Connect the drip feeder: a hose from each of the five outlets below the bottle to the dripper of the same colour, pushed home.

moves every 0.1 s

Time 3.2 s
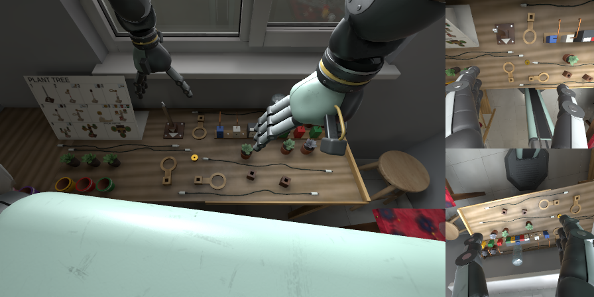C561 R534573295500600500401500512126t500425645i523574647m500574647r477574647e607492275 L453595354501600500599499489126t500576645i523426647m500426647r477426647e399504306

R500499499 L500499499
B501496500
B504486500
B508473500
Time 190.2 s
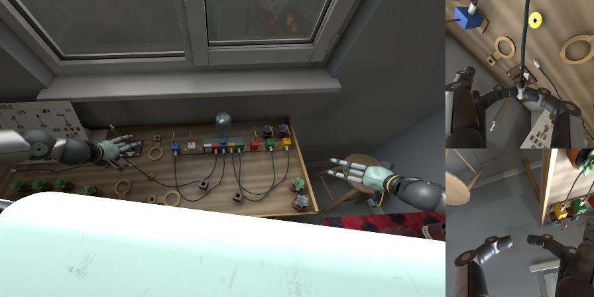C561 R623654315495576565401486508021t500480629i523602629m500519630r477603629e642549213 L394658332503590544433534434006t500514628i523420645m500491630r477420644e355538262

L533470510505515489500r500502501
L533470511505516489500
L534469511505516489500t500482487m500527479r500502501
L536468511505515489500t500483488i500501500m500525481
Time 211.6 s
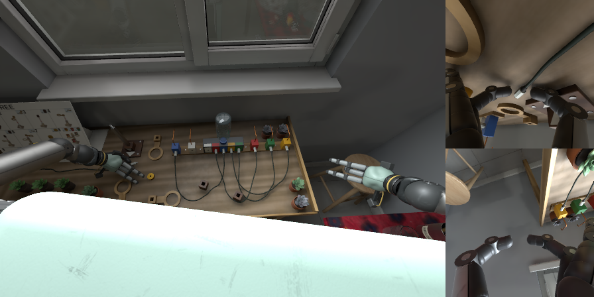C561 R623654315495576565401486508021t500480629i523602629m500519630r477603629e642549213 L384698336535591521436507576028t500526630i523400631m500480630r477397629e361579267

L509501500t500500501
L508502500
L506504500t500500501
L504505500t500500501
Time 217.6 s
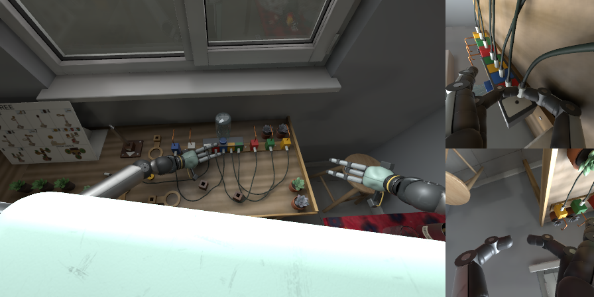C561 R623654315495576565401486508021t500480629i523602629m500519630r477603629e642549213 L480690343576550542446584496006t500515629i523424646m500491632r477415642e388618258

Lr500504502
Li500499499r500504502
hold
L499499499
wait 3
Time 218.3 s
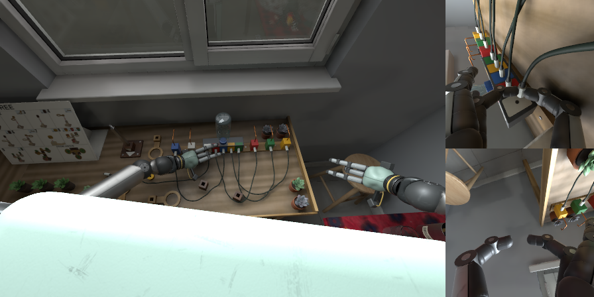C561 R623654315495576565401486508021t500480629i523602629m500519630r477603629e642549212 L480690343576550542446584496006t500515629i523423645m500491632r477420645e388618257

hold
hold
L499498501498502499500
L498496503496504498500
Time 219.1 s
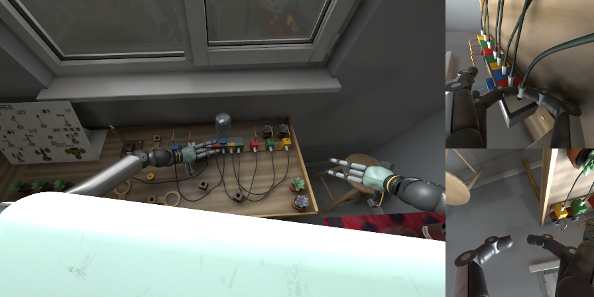C561 R623654315495576565401486508021t500480629i523602629m500519630r477603629e642548212 L479689346580550533449586493006t500515629i523423645m500491632r477420645e389616264

L499499504
L499499503
L499499503
L498499503
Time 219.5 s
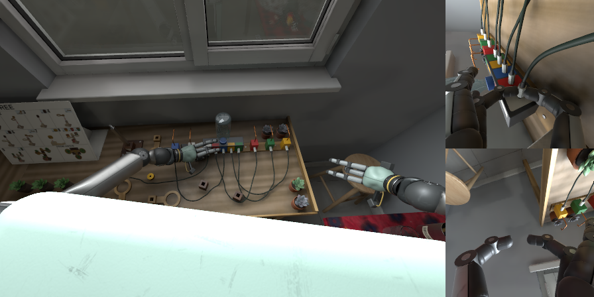C561 R623654315495576565401486508021t500480629i523602629m500519630r477603629e642548213 L479689347580550533449586493006t500515629i523423645m500491632r477420645e389616265

Lt500490495i500499500m500518487r500501500
Lt500488493m500521484
Lt500486492m500523482r500501500
Lt500484490m500526479r500501500
L498499502t500482488m500529474
L498499504t500481487m500530473
L498498506
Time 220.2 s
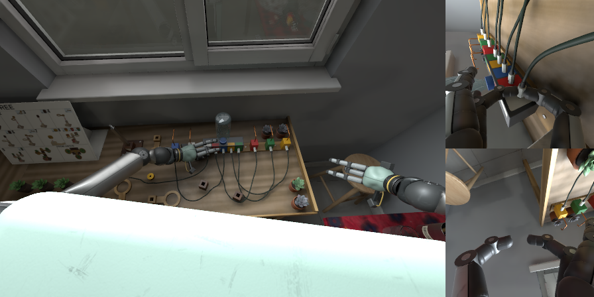C561 R623654315495576565401486508021t500480629i523602629m500519630r477603629e642549213 L479689348580550533449586493006t500515629i523422645m500491632r477422645e389616266

L498498507
L497498508
L497498509
L497498510
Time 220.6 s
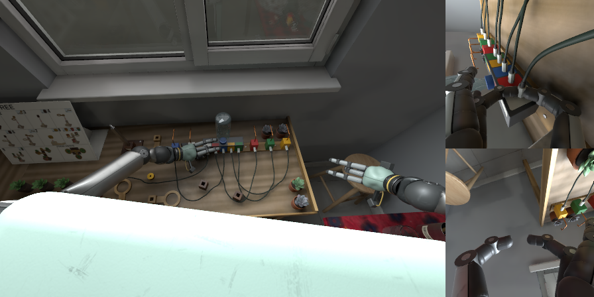C561 R623654316495576565401486508021t500480629i523602629m500519630r477603629e642549213 L479689349580550532449586492005t500515628i523422645m500491632r477422645e390616267

L497497511
L496497512
hold
hold
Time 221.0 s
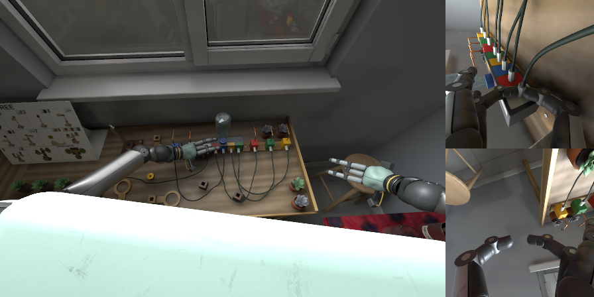C561 R623654316495576565401486508021t500480629i523602629m500519630r477603629e642549213 L479689350580550532449586492005t500515628i523422645m500491632r477422645e390616268

hold
L497498505
L498498501
L499499499
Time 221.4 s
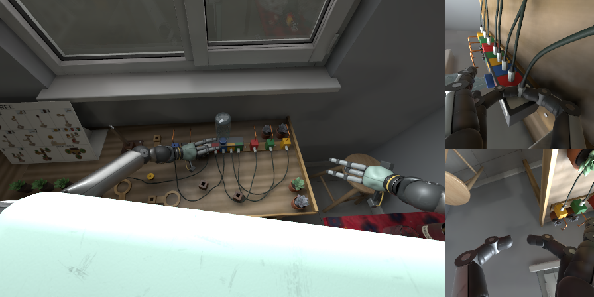C561 R623654316495576565401486508021t500480629i523602629m500519630r477603629e642549213 L479689350580550533449586492005t500515629i523422645m500491632r477422645e390617267

L499500497
hold
Lt500484490i500501500m500527477r500501501
Lt500485490m500526478
Lt500483489m500528475
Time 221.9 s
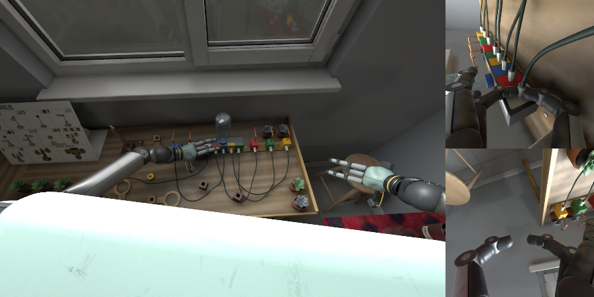C561 R623654315495576565401486508021t500480629i523602629m500519630r477603629e642548212 L479689349580550533449586493005t500515629i523423646m500491632r477423646e390617266

Lt500486491m500524481
Lt500495498m500509495r500500499
Lt500501500m500501500
Lm500499500
L500500498t500501500r500499500
Lt500501499m500499499
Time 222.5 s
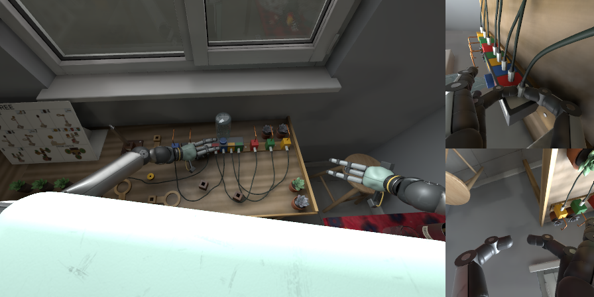C561 R623654315495576565401486508021t500480629i523602629m500519630r477603629e642548212 L479689349580550533449586493009t500516629i523423645m500489633r477423645e390617266

Lt500503499m500498499
Lt500508500i500491496m500492499r500492496
Lt500509500i500486493m500490498r500486492
Lt500505501i500486492m500493499r500486492
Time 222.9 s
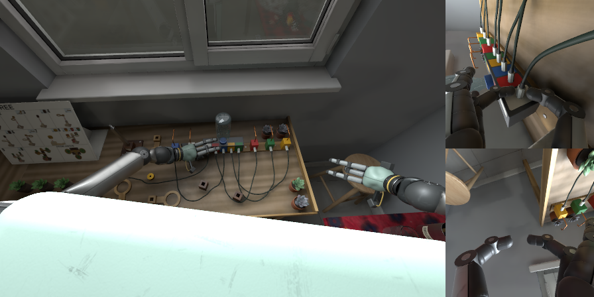C561 R623654315495576565401486508021t500480629i523602629m500519630r477603629e642549212 L479689349580550533449586493016t500520628i523420644m500485632r477420644e390617266

Lt500501500i500487491m500497499r500487492
Lt500498500i500487491r500491494
L498497498t500497500i500489492m500501500r500490493
L493492491r500489491
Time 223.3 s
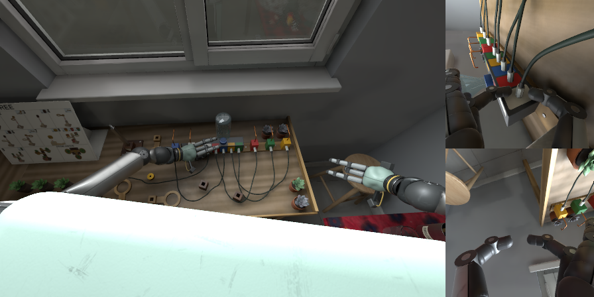C561 R623654315495576565401486508021t500480629i523602629m500519630r477603629e642548212 L479689349580550533449586492024t500522628i523402633m500481630r477409638e390616266

L486486483i500497497
L476480476500497503500r500492493
L469478472499492505500i500497497r500497498
L461485473498486507500i500497498r500499500e466471464
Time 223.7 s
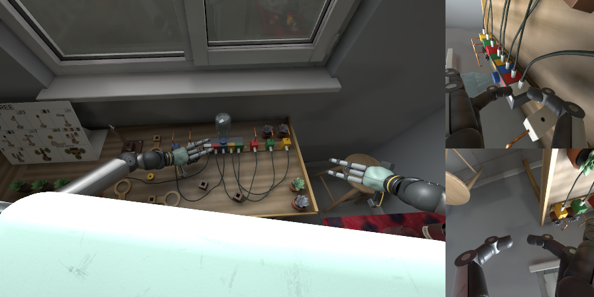C561 R623654315495576565401486508021t500480629i523602629m500519630r477603629e642548212 L470681339576554537446584489021t500521629i523401632m500481630r477397628e378609255

L454494477498481510500r500501501e470469466
L450498480497479512500i500497497r500501501
L450499483496479512500
L449500486494478512500i500499499
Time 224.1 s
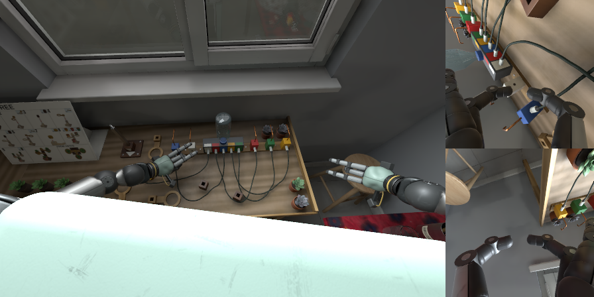C561 R623654315495576565401486508021t500480629i523602629m500519630r477603629e642549213 L449680331553567553439573468021t500520629i523398629m500481630r477398629e367595243

L448501488493477511500
L447501489493477511500
L447501490492478511500
L447501491491478510500
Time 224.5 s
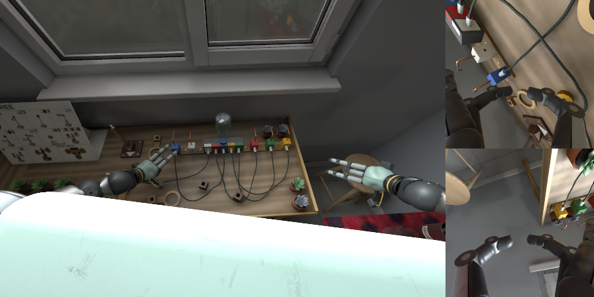C561 R623654316495576565401486508021t500480629i523602629m500519630r477603629e642549213 L426680326522579557444558441021t500520629i523397629m500481630r477397629e361584239

L446501493490478510500
L447501493489478509500
L447501494489478508500
L446502495488478507500
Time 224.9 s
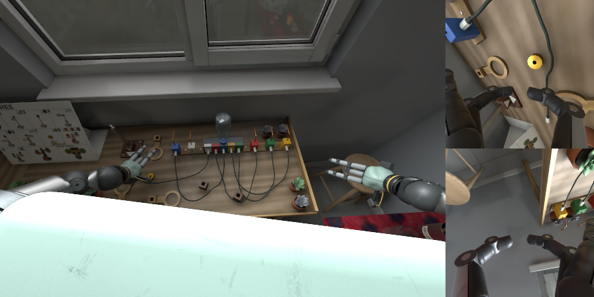C561 R623654315495576565401486508021t500480629i523602629m500519630r477603629e642549213 L403680323495588547461542418021t500520629i523397629m500481630r477397629e357575243

L444502497487477507500
L443502499487477506500
L444502500486478504500
L445503502485478503500
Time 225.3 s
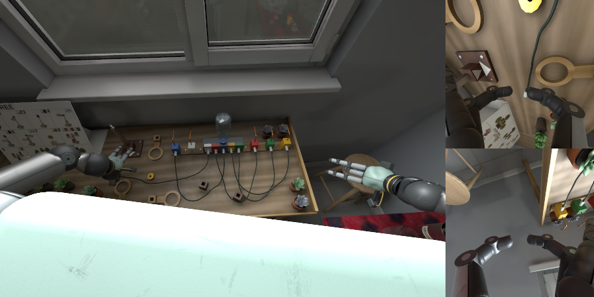C561 R623654315495576565401486508021t500480629i523602629m500519630r477603629e642549213 L382681322477593529485525405021t500520629i523397629m500481630r477397629e358578247

L448502504486479502500
L458502504489483501500
L470502502491487500500
L484501500495493500500
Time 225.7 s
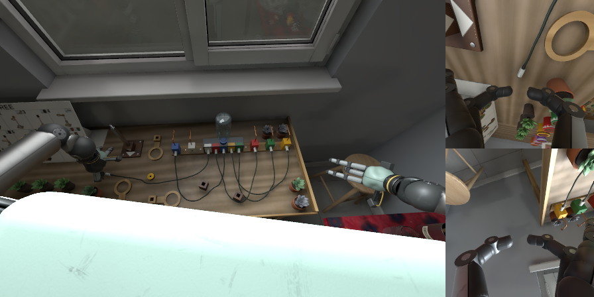C561 R624654315495576565401486508021t500480629i523602629m500519630r477603629e643549212 L361682323471596503513507401021t500520629i523397629m500481630r477397629e363586255

L495500499498497500500
hold
hold
hold
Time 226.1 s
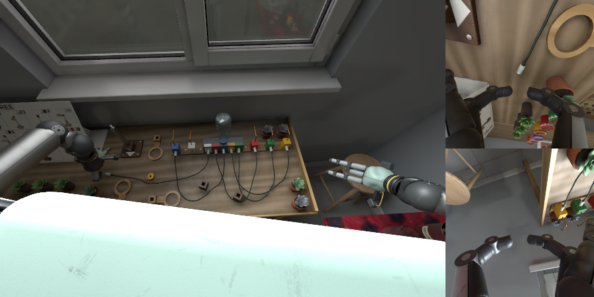C561 R623654315495576565401486508021t500480629i523602629m500519630r477603629e642549213 L360682323471596500516505401021t500520629i523397629m500481630r477397629e363587256

hold
hold
L501499500
hold
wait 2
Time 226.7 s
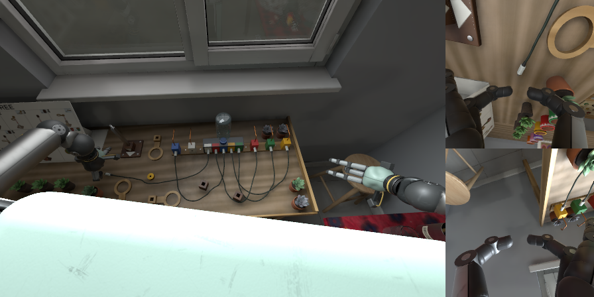C561 R623654315495576565401486508021t500480629i523602629m500519630r477603629e642549213 L360682323471596500516505401021t500520629i523397629m500481630r477397629e363588257

L499506499500501501500
L499513498500501502500
L499518498500501503500
L498519498500502503500
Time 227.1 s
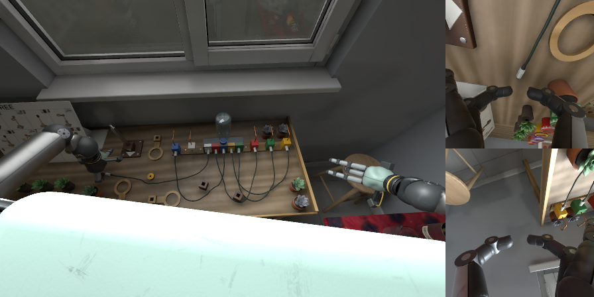C561 R623654315495576565401486508021t500480629i523602629m500519630r477603629e642549213 L359687323468595500515505401021t500520629i523397629m500481630r477397629e365590257

L499519498500502503500
L499518499
L500517499501501501500
L499514499
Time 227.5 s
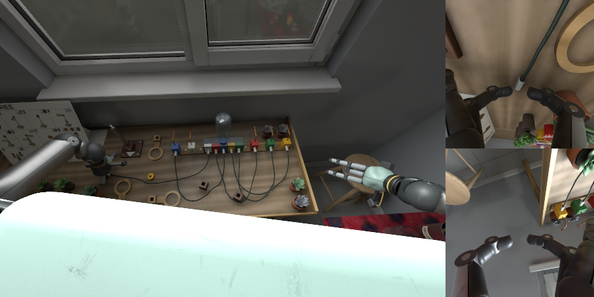C561 R623654315495576565401486508021t500480629i523602629m500519630r477603629e642549213 L359695323466594501513505401021t500520629i523397629m500481630r477397629e367594256

L500510499
L500507500
hold
L500501499t500500501
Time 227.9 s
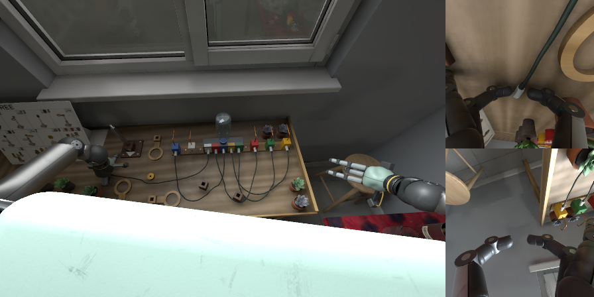C561 R623654315495576565401486508021t500480629i523602629m500519630r477603629e642549213 L359699323465594501512506401021t500520628i523397629m500481630r477397629e368596257

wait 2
L500502499
L500503499
Lt500498501m500503500
Lt500496501m500505500
hold
L500503500m500505500
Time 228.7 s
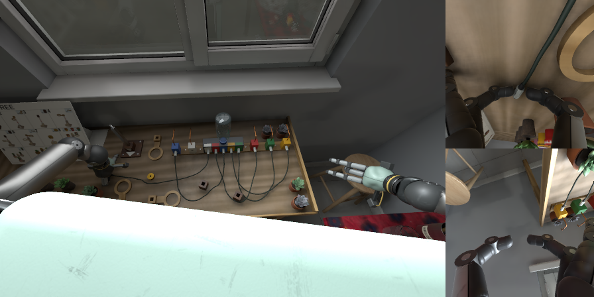C561 R623654316495576565401486508021t500480629i523602629m500519630r477603629e642549213 L359699323465594501512505401015t500518628i523397629m500485631r477397629e368596257

Lt500497501m500505500
Lm500505500
Lm500501500
L499504500t500496498i500503502m500510494r500502502
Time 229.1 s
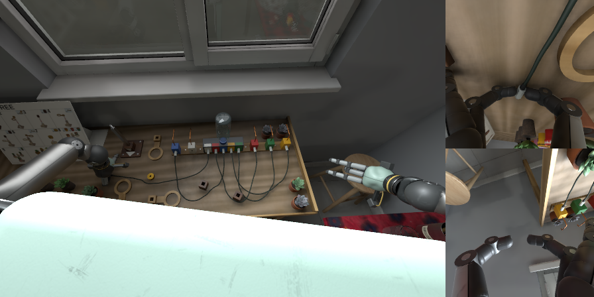C561 R623654316495576565401486508021t500480629i523602629m500519630r477603629e642549213 L359699323465594501512506401010t500516628i523397629m500488631r477397629e368596257

Lt500489493i500506505m500521485r500506505
Lt500483489i500506505m500528477
Lt500484491i500506505m500526479r500506505
L500503498t500483491i500506505m500527479r500506505
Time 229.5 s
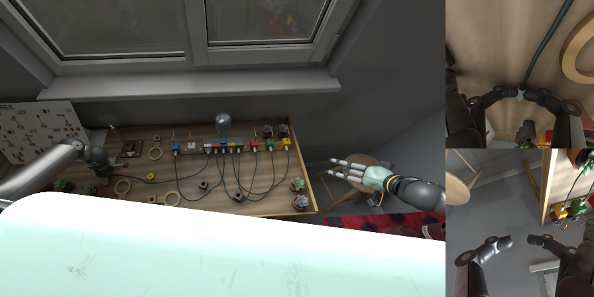C561 R623654316495576565401486508021t500480629i523602629m500519630r477603629e642549213 L359699323466594502512506401006t500514626i523399631m500491629r477403634e368596257

Li500506505r500506505
Li500506505r500507505
Lm500528478
L499494499
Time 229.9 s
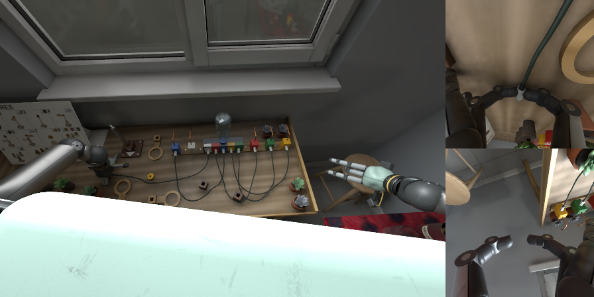C561 R623654316495576565401486508021t500480629i523602629m500519630r477603629e642549213 L359699323465594502512507401006t500514626i523400631m500490630r477410639e368596256

L499484498i500506505r500503502
L499472499t500485491i500506505m500526479r500504502
L501459499t500488494i500507505m500522484r500505503
L507455500502503500500t500492496m500517488r500505503
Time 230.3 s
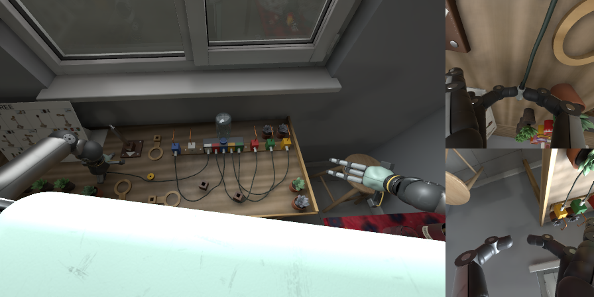C561 R624654315495576565401486508021t500480629i523602629m500519630r477603629e643549212 L359688323466594502512506401005t500514627i523407637m500490630r477415642e365590256

L517459503506508499500t500491495i500506504m500518487r500504502
L525468505509512497500t500489494i500506503m500521485r500502501
L530475507510514496500t500487492i500505503m500523482
L531480507510514495500t500485491m500526479r500501500
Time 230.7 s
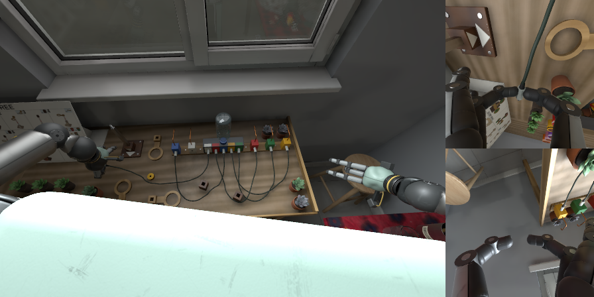C561 R623654315495576565401486508021t500480629i523602629m500519630r477603629e642549213 L369673326470594518496518402006t500514627i523415642m500491631r477418644e358577252

L531482508510514494500t500483489i500504502m500528476
L531482508510515494500i500503501
L531482508510515494500t500482489m500529476r500502501
L530482507510515493500i500502501r500503501
